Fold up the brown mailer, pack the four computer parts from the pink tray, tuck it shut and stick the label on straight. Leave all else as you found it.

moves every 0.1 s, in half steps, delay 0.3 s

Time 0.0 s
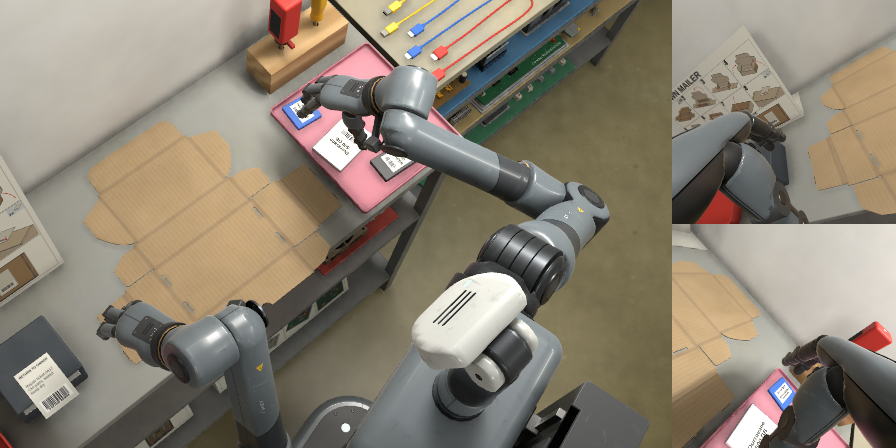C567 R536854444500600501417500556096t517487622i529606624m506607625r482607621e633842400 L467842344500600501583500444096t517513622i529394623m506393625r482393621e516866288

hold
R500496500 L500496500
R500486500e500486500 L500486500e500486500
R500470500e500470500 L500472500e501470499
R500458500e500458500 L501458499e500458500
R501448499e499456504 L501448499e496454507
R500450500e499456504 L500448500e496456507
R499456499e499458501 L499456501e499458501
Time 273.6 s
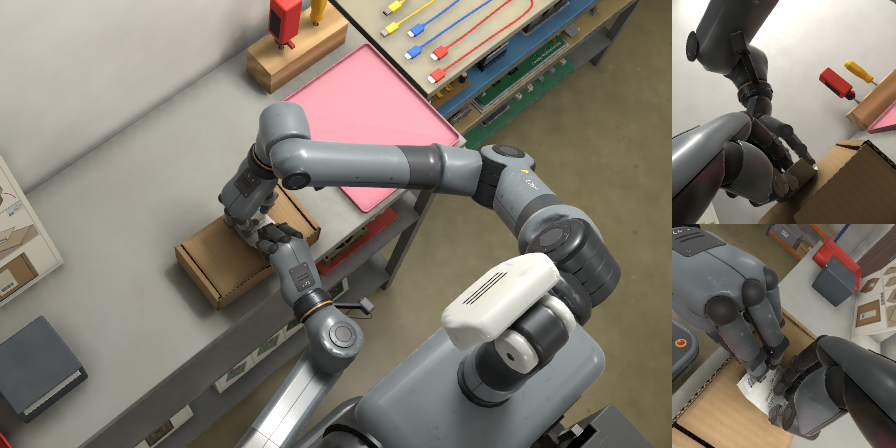C567 R504867407517597515424523439012t517532624i525558624m506561624r487540567e599827409 L511863395452561563524578442000t517461624i524445624m506448625r487458556e490845276

Ri501517504 L499496502t500516499i501487501m500485500r500501507
Rm500504502 L500494500t500514499i501491501r500502506
Ri502518504 L501494498t500510499r500501505
Rm500504502 Lt499505499i500499500
Ri502518503 Lt499502499r500500502
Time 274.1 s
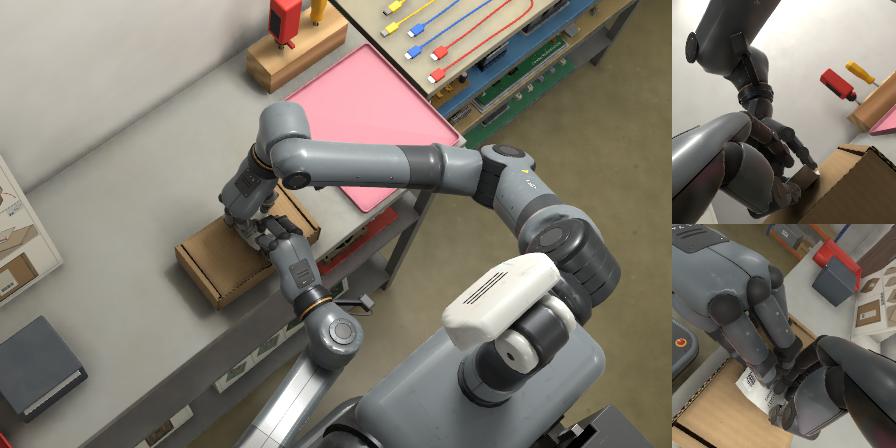C567 R504867407517597515424523439012t517532624i525559624m506562625r487540567e599827409 L511862396452561563524578442023t517474624i525434625m506436625r487459561e490845277

Lt499500499
Ri502518502 Lt499498500
Ri502519502m500504501 Lt499497500
Lt499496500
L505500494t500496500
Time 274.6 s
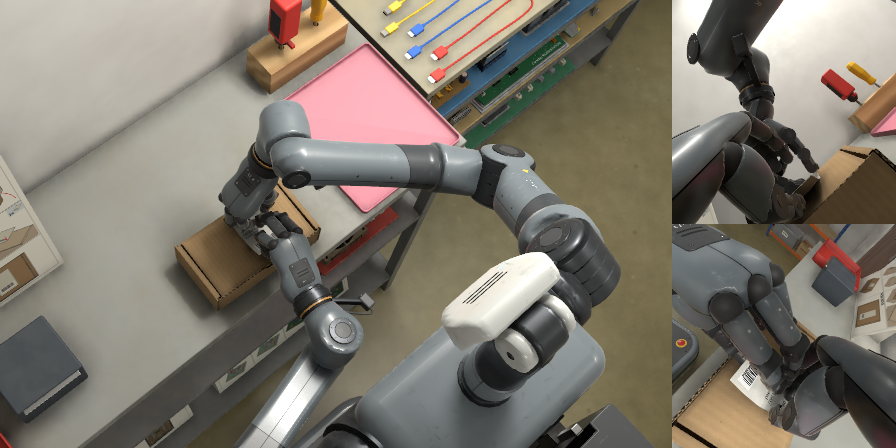C567 R504867407517597515424523439013t517531624i525560625m506562625r487540567e599827409 L510861397452561563524578443037t517483623i526430625m506430625r487460566e490845277

L506500490t500496500
Ri502518503 L509500487t500496500
L513498485
Rm500503502 L516498482t500498500
L509502487
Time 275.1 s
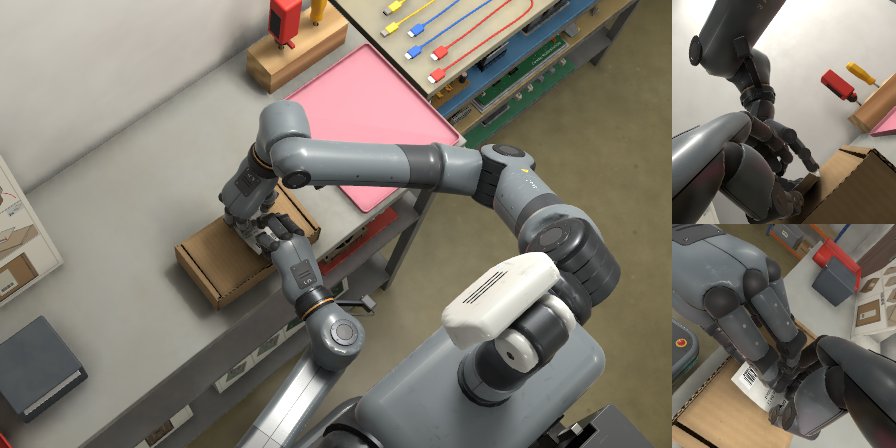C567 R504867407517597515424523439014t517531624i525562624m506562624r487540567e599827409 L511861396452561563524578443032t517479623i526430625m506430625r487460566e490845276

Ri501516503 L502502494
Rm500502501
Ri501515503
hold
hold
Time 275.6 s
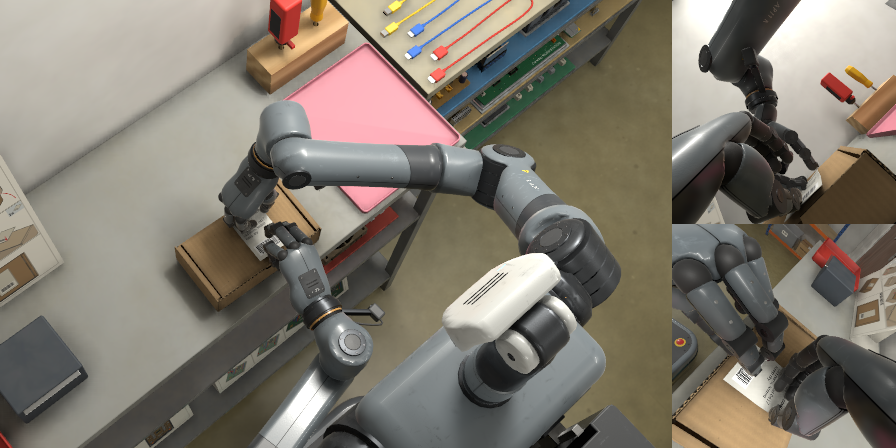C567 R504867408517597516424523439015t517531624i525564624m506563625r487540567e599827409 L514860392452561563524578442030t517476623i526430625m506430625r487460566e491845274

Rm500501501
Ri501515503 L496502505
Ri501514503
hold
Rm500501500
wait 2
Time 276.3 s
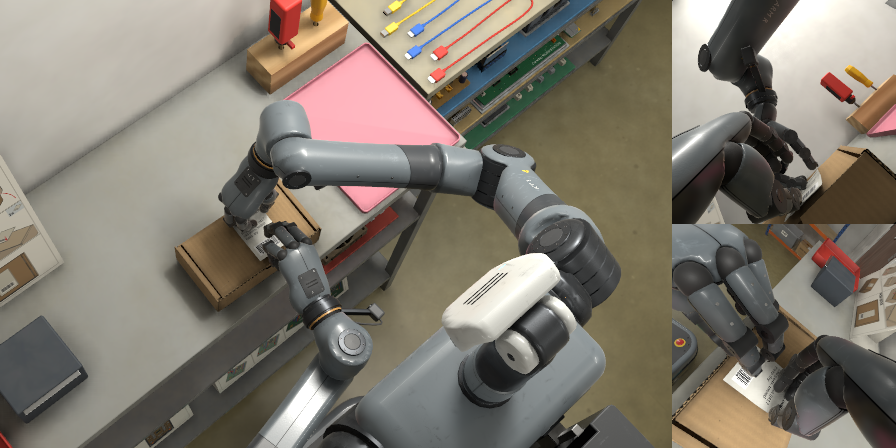C567 R504867407517597515424523439015t517531624i525563625m506563625r487540567e599827409 L514861392452561563524578442029t517476623i526430625m506430625r487460566e491845274

L502492491
L509474471
L497458455500494500500
Rm500500499 L472448447500486500500
Ri501514502m500499500 L445452444500476500500e493488459
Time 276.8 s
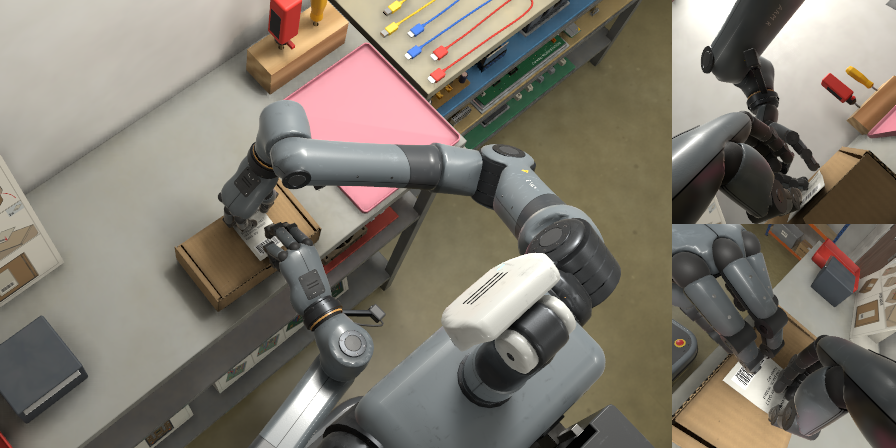C567 R504867407517597515424523439015t517531624i525562625m506563625r487540567e599827409 L514859390452561563524578442029t517476623i526430625m506430625r487460566e491845273

Rm500499500 L428462445500468500500e496488462
L420468446500464500500e502490464
L418470444499464502500e503492466
R514504491 L439478460499472502500e503494479
R528480474 L472490483e504498493
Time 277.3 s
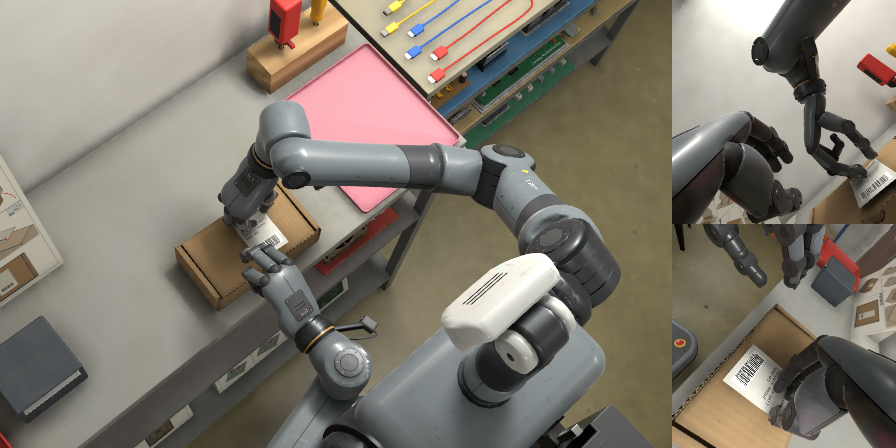C567 R504867407517597515424523439014t517531624i525562625m506562625r487540567e599827409 L503847375441562552536578448029t517476623i526430625m506430625r487460566e490843262

R537480461 L493498499
R537500458i500498500 L500500500
R529524467i499489498
R512532486i499488498
R501524498i499491498
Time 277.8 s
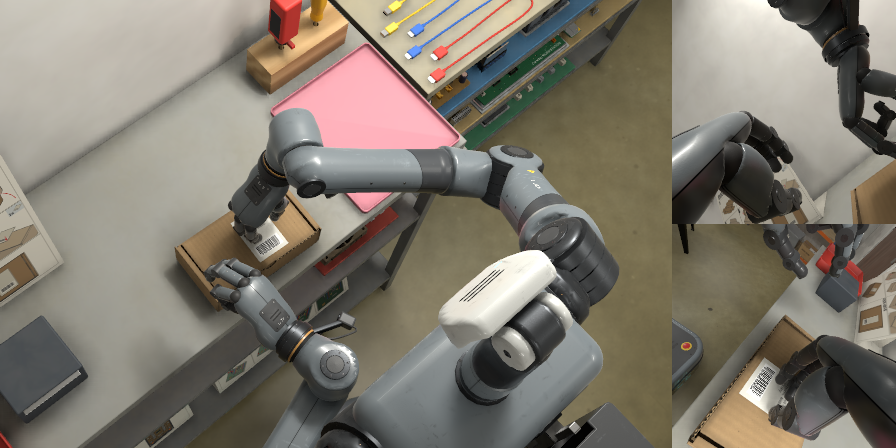C567 R510864402518597515424524439021t517531624i526576627m506562625r487540567e603828409 L492843368434562542543577454029t517476623i526430625m506430625r487460566e490841257

R502520504i500496499
R506518508
Rm500501500
hold
Rm500502501
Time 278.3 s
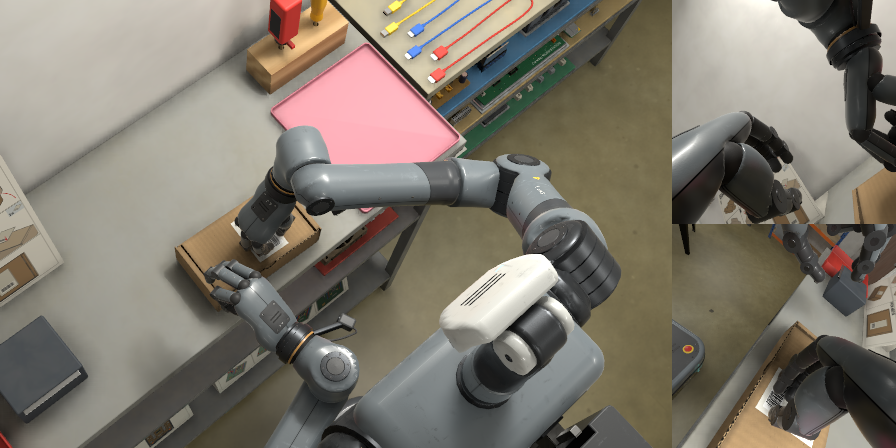C567 R511868397517597515424523439013t517531624i525561624m506561624r487540567e607830407 L492843367434562542543578454029t517476623i526430625m506430625r487460566e491841257

Ri500502501
hold
Ri500503501
Rm500502502 L502500504
Ri500504502m500503502
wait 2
Ri500505501
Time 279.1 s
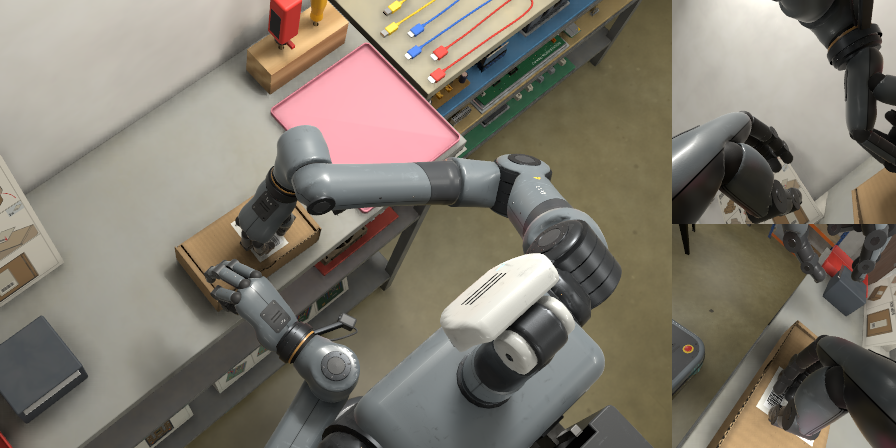C567 R511868398517597515424523439013t517531624i525560624m506561624r487540567e607830407 L492843367434562542543578454029t517476623i526430625m506430625r487460566e491841257

R505508507t500497500i501508501m500506501
R506476508t500492500i501515501m500513501
R512442511t500487500i502519500m500519500
R527430521t500490500i501511499m500511499
R546438532i500502499m500502499
R558450540
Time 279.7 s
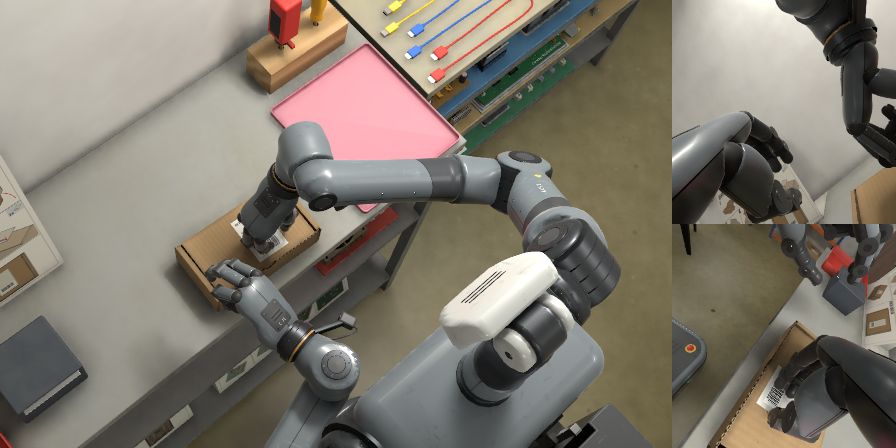C567 R512866398518597515424524439022t517529624i525567625m506567625r487540567e607829407 L492843367434562542543578454029t517476623i526430625m506430625r487460566e491841257

R562456544i500497500 L502500501
R563460547e549482505
R563460547e547482501
R561458546
R557462542
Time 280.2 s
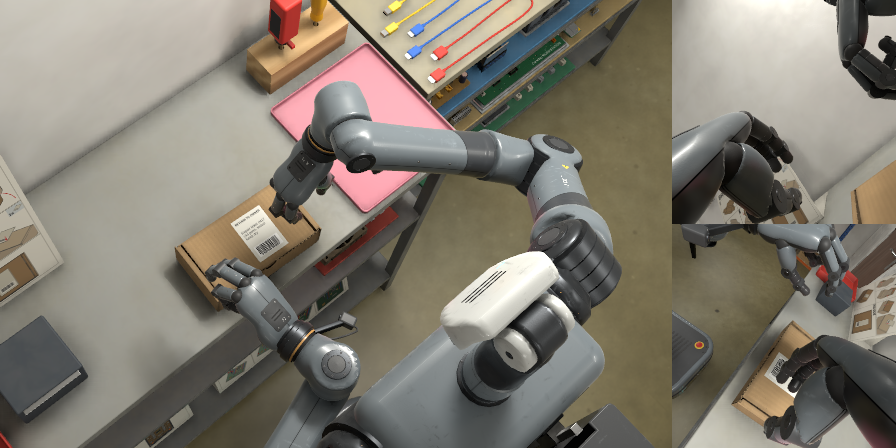C567 R526849408518597516424524439040t517519624i526576624m506576624r487540567e617823411 L493843368434562542543578454029t517476623i526430625m506430625r487460566e491841257

R534478525
hold
R499500502
hold
hold
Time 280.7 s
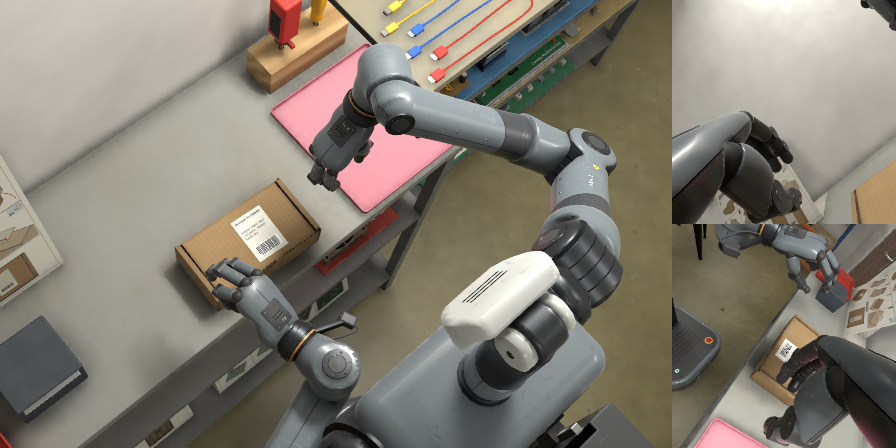C567 R539840418518597516424524439040t516519624i526575624m506576624r487540567e628818412 L493843368434562542543578454029t517476623i526430625m506430625r487460566e491841257

hold
hold
hold
hold
hold
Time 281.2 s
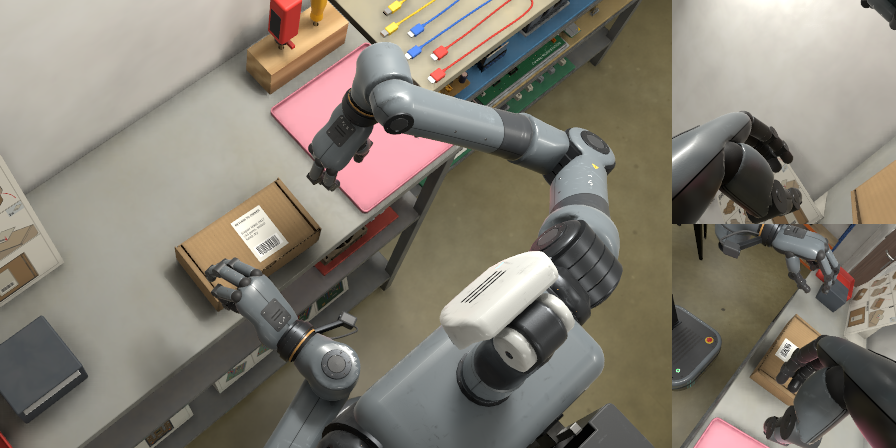C567 R539841418519597516424524439040t516519624i526575624m506576624r487540567e628818412 L493843368434562542543578454029t517476623i526430625m506430625r487460566e491841257

hold
hold
hold
hold
hold
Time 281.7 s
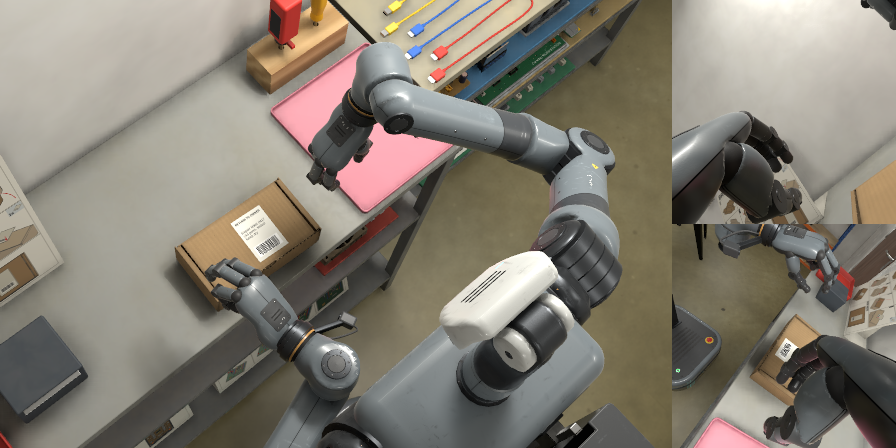C567 R539841418519597516424524439040t516519624i526575624m506576624r487540567e628818412 L492843368434562542543578454029t517476623i526430625m506430625r487460566e491841257

hold
hold
hold
hold
hold
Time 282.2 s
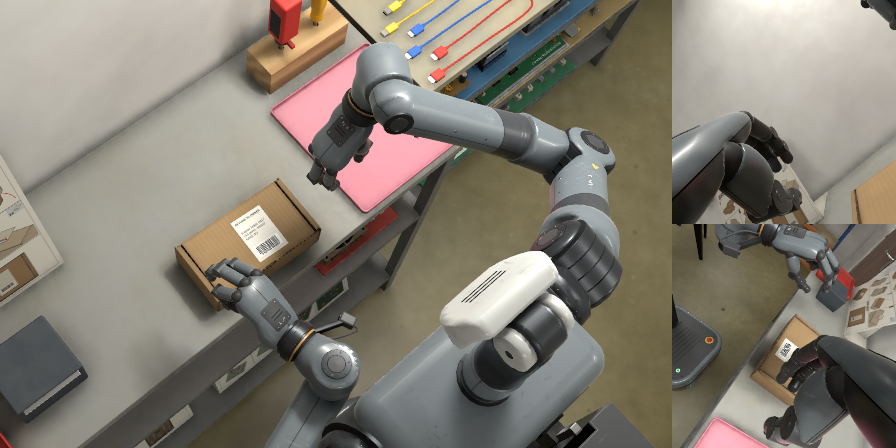C567 R539841418519597516424524439040t516519624i526575624m506576624r487540567e628818412 L492843368434562542543578454029t517476623i526430625m506430625r487460566e491841257

done
